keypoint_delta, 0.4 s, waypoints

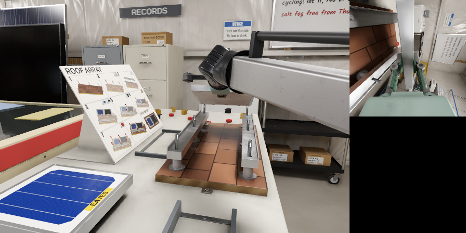R 153 89 781, 23 35 91, 9 -94 34, 22. Base. Camera 1157, 0 22 98, 100 0 0

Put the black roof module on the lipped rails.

R499524507506488502504507495 B500500500
